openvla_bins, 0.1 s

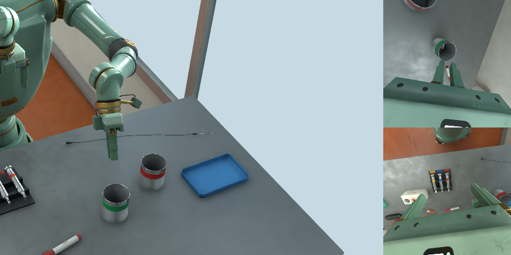R -499 -100 1691, -15 76 64, 75 -33 57, 110. L -216 75 1753, 6 97 22, 35 18 -92, 14. Camera 1385, 14 -76 -64

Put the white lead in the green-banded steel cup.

done
